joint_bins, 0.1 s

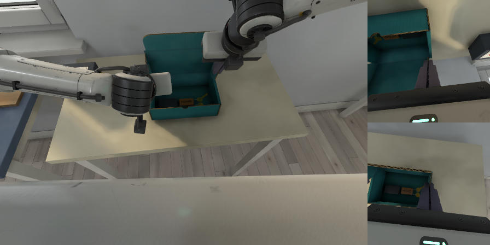R joints 119 28 -124 113 -105 58 88, 522 -111 152, 49 2 -87, 3 -100 -1, 2. L joints 84 29 -103 124 29 -92 106, 511 95 122, 76 6 -65, -9 100 -1, 2. Torso joints 335. Base. Head -1 60. Camera 136 -2 507, 50 -1 -87, -2 -100 0

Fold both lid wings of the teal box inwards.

123 128 123 142 95 135 155 0 124 126 117 131 106 123 136 0 128 128 128 128 128 128
